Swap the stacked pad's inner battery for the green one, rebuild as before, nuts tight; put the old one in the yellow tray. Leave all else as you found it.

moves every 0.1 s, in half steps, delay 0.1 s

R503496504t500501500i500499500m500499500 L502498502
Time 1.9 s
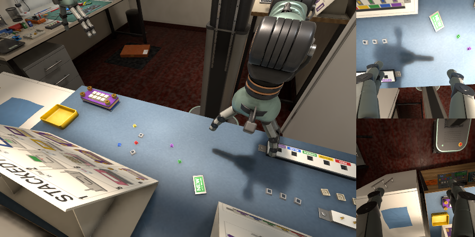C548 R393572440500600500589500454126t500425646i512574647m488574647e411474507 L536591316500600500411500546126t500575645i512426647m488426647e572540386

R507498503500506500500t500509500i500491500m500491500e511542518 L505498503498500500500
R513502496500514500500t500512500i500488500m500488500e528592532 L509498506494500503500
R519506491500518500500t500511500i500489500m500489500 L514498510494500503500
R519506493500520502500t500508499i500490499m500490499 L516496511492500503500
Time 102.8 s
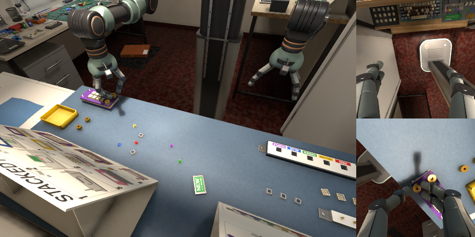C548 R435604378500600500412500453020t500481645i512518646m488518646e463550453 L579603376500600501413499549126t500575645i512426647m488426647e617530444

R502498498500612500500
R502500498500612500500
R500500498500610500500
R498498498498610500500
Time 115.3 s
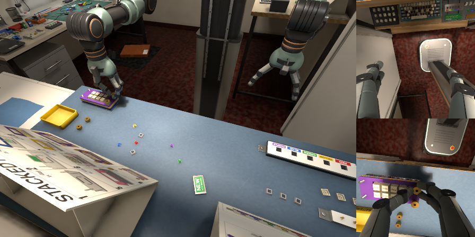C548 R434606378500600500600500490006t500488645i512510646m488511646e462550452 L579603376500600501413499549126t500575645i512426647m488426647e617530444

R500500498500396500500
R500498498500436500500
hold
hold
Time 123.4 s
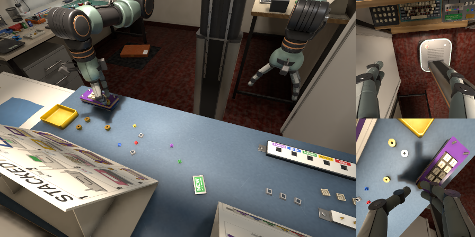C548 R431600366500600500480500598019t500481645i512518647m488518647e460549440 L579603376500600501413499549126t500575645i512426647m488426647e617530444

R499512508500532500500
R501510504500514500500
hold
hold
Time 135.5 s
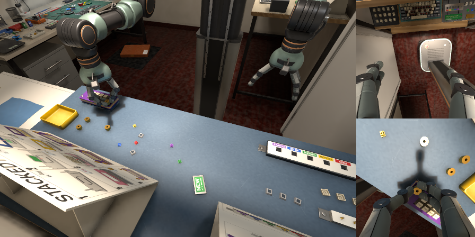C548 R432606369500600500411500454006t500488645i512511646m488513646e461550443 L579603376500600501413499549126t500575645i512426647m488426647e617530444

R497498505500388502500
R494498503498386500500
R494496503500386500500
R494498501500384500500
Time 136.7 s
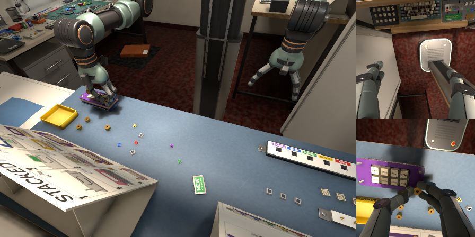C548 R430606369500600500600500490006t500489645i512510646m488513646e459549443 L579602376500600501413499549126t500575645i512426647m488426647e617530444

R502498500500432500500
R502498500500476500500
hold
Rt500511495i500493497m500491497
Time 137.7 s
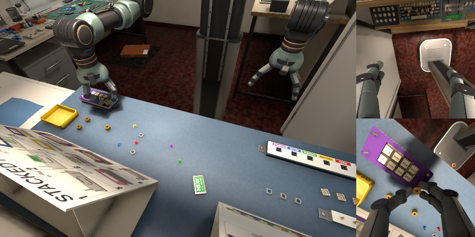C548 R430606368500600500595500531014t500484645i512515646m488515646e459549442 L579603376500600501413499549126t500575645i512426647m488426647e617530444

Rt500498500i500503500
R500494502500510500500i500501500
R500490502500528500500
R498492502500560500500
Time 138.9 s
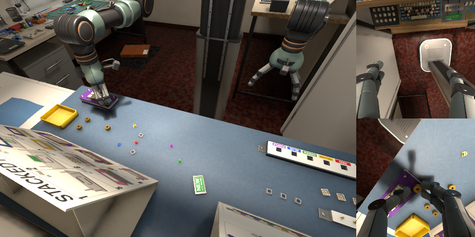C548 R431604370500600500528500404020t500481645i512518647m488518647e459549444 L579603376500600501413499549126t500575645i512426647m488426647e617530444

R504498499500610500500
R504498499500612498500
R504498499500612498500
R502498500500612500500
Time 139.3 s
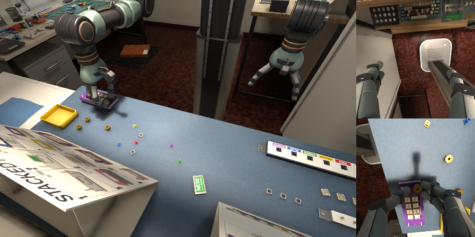C548 R431604369500600500447500415020t500481645i512518647m488518647e460550443 L579603376500600501413499549126t500575645i512426647m488426647e617530444

R502500500500610500500
R502500498500610500500
R502498498500610500500
R502498498500610500500
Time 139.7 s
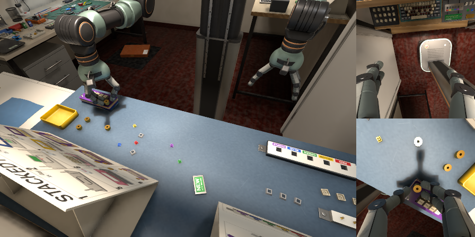C548 R432604369500600500401500483020t500481645i512518647m488518647e460550443 L579603376500600501413499549126t500575645i512426647m488426647e617530444

R500498498500612500500
R500498498500612500500
R498498500500610500500
R498498500500612500500
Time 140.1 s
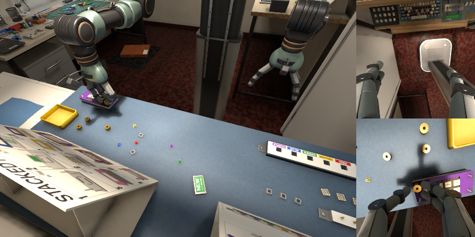C548 R432604368500600500422500562020t500481645i512518647m488518647e460550442 L579603376500600501413499549126t500575645i512426647m488426647e617530444

R498500498500610500500
R498500498500610500500
R498502500500604500500
R498506502500566500500
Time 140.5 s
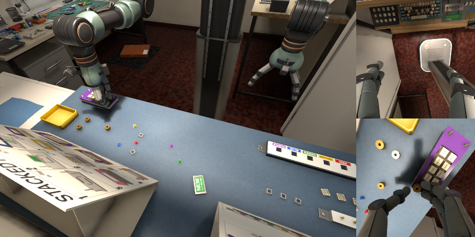C548 R431604368500600500493500600020t500481645i512518647m488518647e460549442 L579603376500600501413499549126t500575645i512426647m488426647e617530444

R500508502
hold
R500502500500500500500
hold
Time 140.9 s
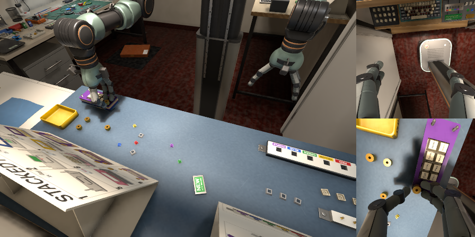C548 R431606368500600500512500599020t500481645i512518647m488518647e460549442 L579603376500600501413499549126t500575645i512426647m488426647e617530444

R500498502
Rt500503501i500496500m500495500
Rt500504501i500495500m500494500
Rt500504500i500495500
Rt500506500i500495500m500494500
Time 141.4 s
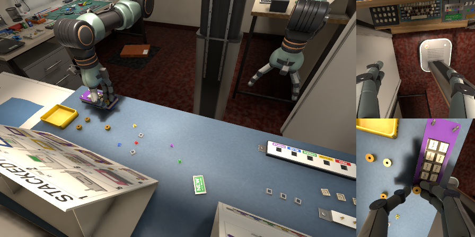C548 R431606368500600500512500599016t500483646i512516647m488515647e460549442 L579603376500600501413499549126t500575645i512426647m488426647e617530444

Rt500506500i500495500m500494500
Rt500503500i500497500m500497500
Rt500505497i500496498m500495497
Rt500511494i500492496m500491495
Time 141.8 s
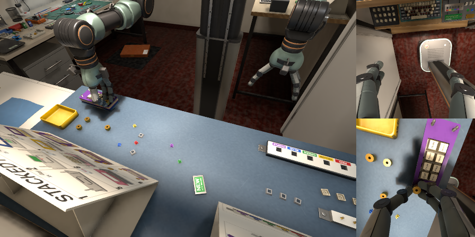C548 R431606368500600500512500599009t500486647i512513647m488512648e460549442 L579603376500600501413499549126t500575645i512426647m488426647e617530444

R500500500500492500500t500515492i500488494m500488494
R502498500500452500500i500490495
R502496502498410500500i500489496
R504496501498390500500
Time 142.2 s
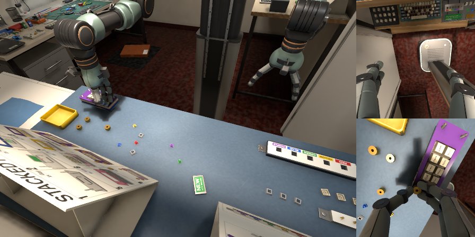C548 R431606368500600500487500599006t500488645i512512646m488510646e460549441 L579603376500600501413499549126t500575645i512426647m488426647e617530444

R504496501500390500500
R505496503500388500500
R503496504498386500500
R503498504498388500500
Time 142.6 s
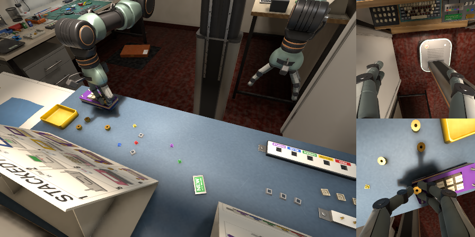C548 R431606368500600500417500555006t500488645i512512646m488510646e460550442 L579602376500600501413499549126t500575645i512426647m488426647e617530444

R503498504500388500500
R503496506500386500500
R501496506500388500500
R499496504500388500500
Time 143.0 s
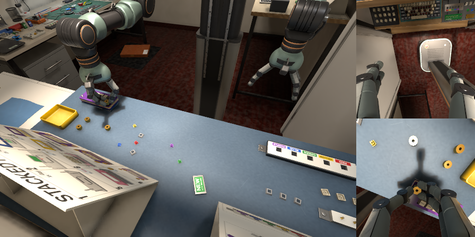C548 R432606369500600500403500474006t500488645i512512646m488510646e460550443 L579603376500600501413499549126t500575645i512426647m488426647e617530444

R499498504500386500500
R498498502500386500500
R498496502500384500500
R498496502500386500500
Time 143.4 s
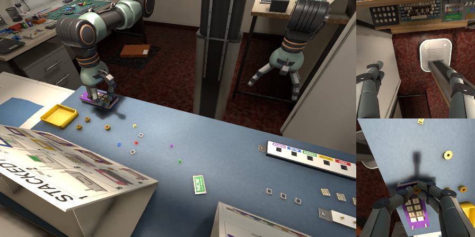C548 R431606369500600500456500410006t500488645i512511646m488510646e460550443 L579603376500600501413499549126t500575645i512426647m488426647e617530444

R496498503500386500500
R496498503500386500500
R496496501500386500500
R496496501500386500500
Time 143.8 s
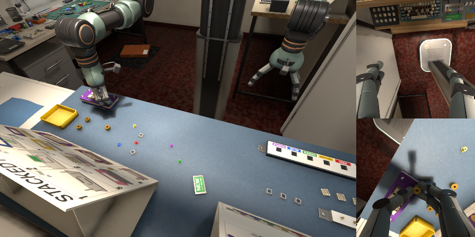C548 R431606369500600500540500409006t500488645i512512646m488510646e459549443 L579603376500600501413499549126t500575645i512426647m488426647e617530444

R496498501500388500500
R498498500500388502500
R498496498498388502500
R500496498500388500500
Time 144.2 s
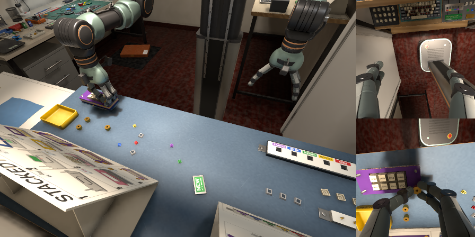C548 R430606369500600500595500470006t500488645i512512646m488510646e459549443 L579603376500600501413499549126t500575645i512426647m488426647e617530444

R500498500500394500500
R500498500500432500500
hold
hold
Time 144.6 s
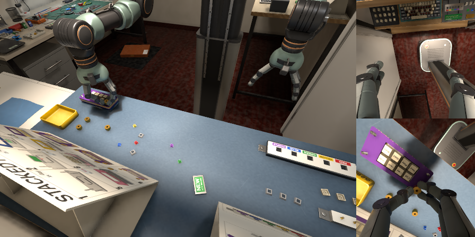C548 R430606368500600500595500531006t500488645i512512646m488510646e459549442 L579603376500600501413499549126t500575645i512426647m488426647e617530444

hold
Rt500507498i500494498m500494498
Rt500499500i500499500m500499500
R500496502t500498500i500502500m500501500
Rt500498500i500503500m500503500
Rt500497499i500504499m500504499
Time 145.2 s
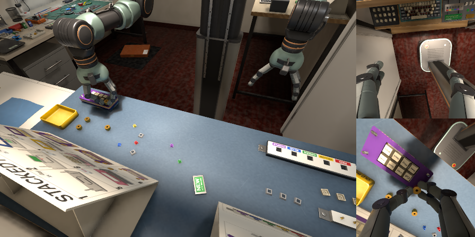C548 R430606368500600500595500530009t500486645i512513647m488512647e459549442 L579603376500600501413499549126t500575645i512426647m488426647e617530444

Rt500497500
Rt500498500i500503500m500503500
Rt500499500m500503500
R500496502500504500500t500498500
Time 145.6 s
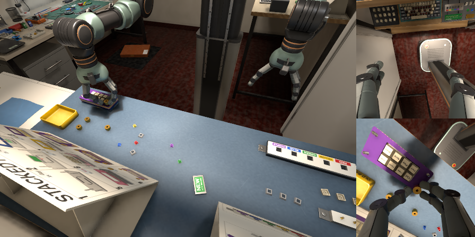C548 R430606368500600500595500530016t500483645i512517646m488516646e459549442 L579603376500600501413499549126t500575645i512426647m488426647e617530444

R500492502500516500500
R500490502500544500500i500501500
R501492504500578500500
R501494506500602500500
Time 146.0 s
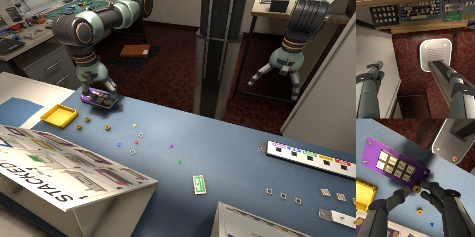C548 R430604368500600500600500506019t500482645i512518647m488517646e459549442 L579603376500600501413499549126t500575645i512426647m488426647e617530444

R501498506500608500500
R501498504500612500500
R503498504500612500500
R503500504500610500500
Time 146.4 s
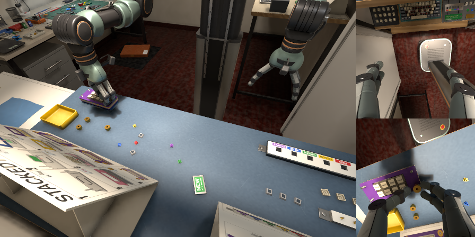C548 R430604369500600500572500431019t500481645i512518647m488517646e459549443 L579603376500600501413499549126t500575645i512426647m488426647e617530444

R505500503500610500500
R505498503500612500500
R504498501500614500500
R504498499500610500500
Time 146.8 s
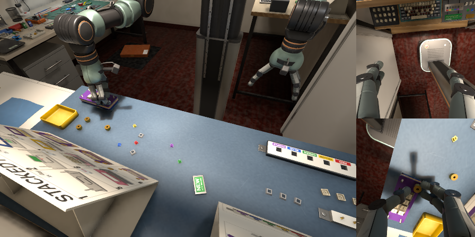C548 R431604370500600500497500400019t500481645i512518647m488517646e459549443 L579603376500600501413499549126t500575645i512426647m488426647e617530444

R504498499500610500500
R502498500500612500500
R502500500498610500500
R502500498498610500500
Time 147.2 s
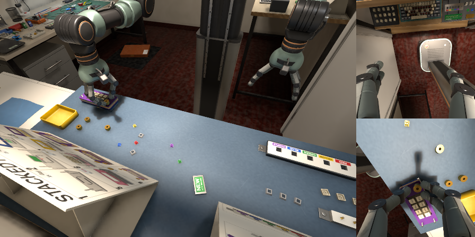C548 R431604369500600500424500435019t500481645i512518647m488517646e460550443 L579603376500600501413499549126t500575645i512426647m488426647e617530444

R504498497500612500500
R502498498500612500500
R500498498500612500500
R500498498500612500500
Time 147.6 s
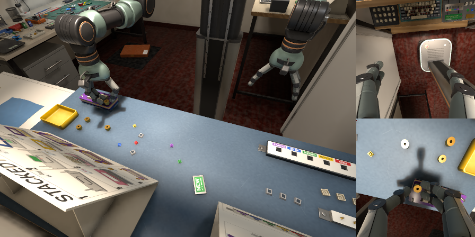C548 R432604368500600500401500515019t500481645i512518647m488517646e460550442 L579603376500600501413499549126t500575645i512426647m488426647e617530444

R498498500500610500500
R498500500500610500500
R498500498500610500500
R498500498500612500500
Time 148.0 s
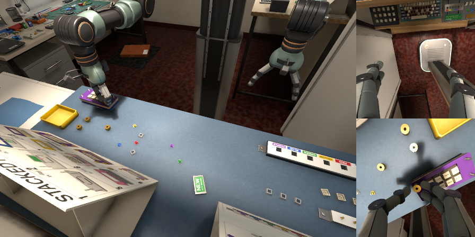C548 R431604368500600500445500584019t500481645i512518647m488518646e460550442 L579603376500600501413499549126t500575645i512426647m488426647e617530444

R498500500500610500500
R498502500500586500500
R498506500498540500500
R500508502
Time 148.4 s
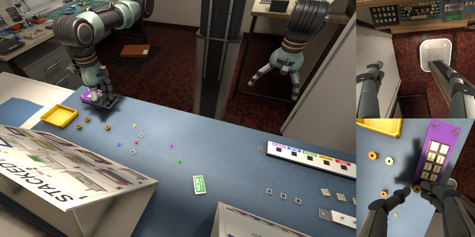C548 R431605368500600500511500599019t500481645i512518647m488518646e460549441 L579603376500600501413499549126t500575645i512426647m488426647e617530444

R500504502500502500500
hold
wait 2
Rt500504500i500495500m500496500
hold
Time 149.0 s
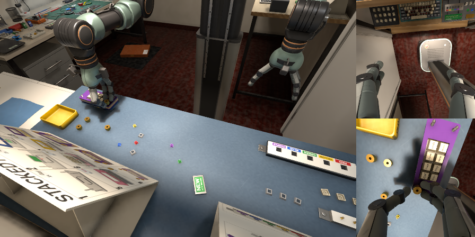C548 R431606368500600500513500599019t500481645i512518647m488518646e460549442 L579603376500600501413499549126t500575645i512426647m488426647e617530444

Ri500495500
Rt500504501i500495500m500496501
Ri500500499m500496500
Rt500504501m500499500
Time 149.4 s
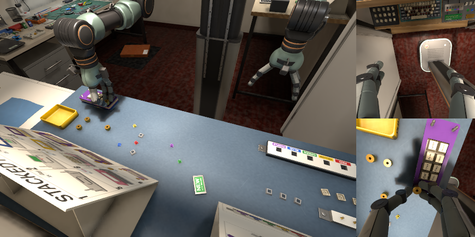C548 R431606368500600500513500599012t500485645i512514647m488514647e460549442 L579603376500600501413499549126t500575645i512426647m488426647e617530444

Rt500504498i500495498m500496498
Rt500508495i500490497m500493497
R502500502500474500500
R502498502500428500500t500508496m500492497
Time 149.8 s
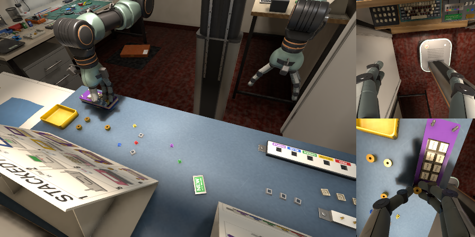C548 R431606368500600500510500599008t500488645i512513646m488512646e460549442 L579603376500600501413499549126t500575645i512426647m488426647e617530444

R504498501500398500500m500493497
R504498501500388500500t500509496
R505498503500386500500t500510496i500492497m500493497
R505498503500386500500t500511495i500490497m500492497
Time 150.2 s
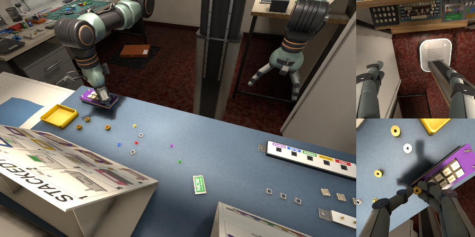C548 R431606368500600500439500579007t500487645i512512646m488512646e460550442 L579602376500600501413499549126t500575645i512426647m488426647e617530444

R503498504500388500500t500513494i500489496m500491496
R503498506500388500500
R503498506500384500500
R501498506500386500500
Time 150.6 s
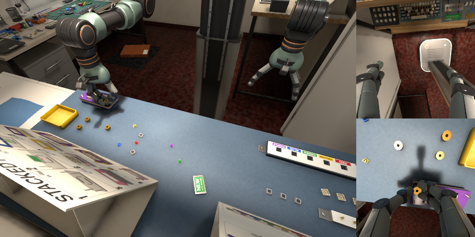C548 R432606369500600500400500506006t500488644i512512646m488511646e461550442 L579603376500600501413499549126t500575645i512426647m488426647e617530444

R501498506500388500500
R499498504500386500500
R499498504500386500500
R499498504500388500500
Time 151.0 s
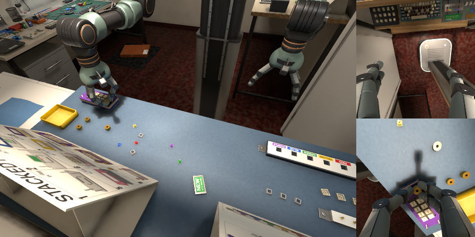C548 R431606369500600500430500428006t500488644i512512646m488511646e461550443 L579603376500600501413499549126t500575645i512426647m488426647e617530444

R496498503500386500500
R496498503500386500500
R496498503500386500500
R496498501500388500500
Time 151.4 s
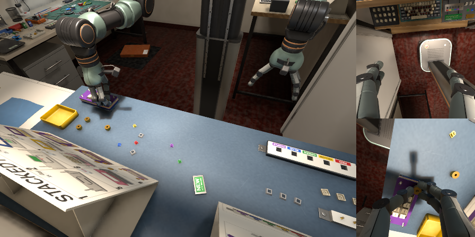C548 R431606369500600499509500400006t500488644i512512646m488511646e460550444 L579603376500600501413499549126t500575645i512426647m488426647e617530444

R498498500500388500500
R498498500500388502500
R498498498500384502500
R498498498500386500500
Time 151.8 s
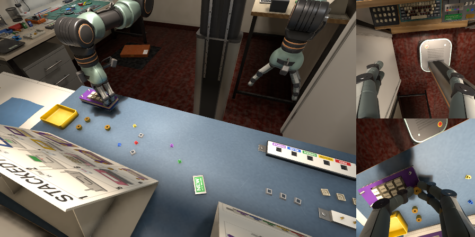C548 R430606369500600500581500442006t500488644i512512646m488512646e459549443 L579603376500600501413499549126t500575645i512426647m488426647e617530444

R500498498500388500500
R500498498500388500500
R500498498500410500500
R500498500500456500500
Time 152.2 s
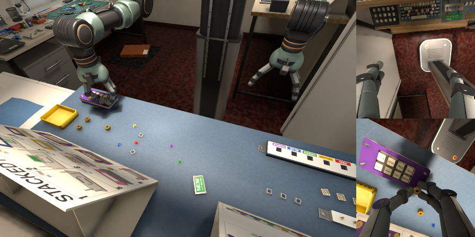C548 R430606369500600500598500521006t500488644i512512646m488512646e459549443 L579603376500600501413499549126t500575645i512426647m488426647e617530444

hold
hold
hold
R500494500
R500490500
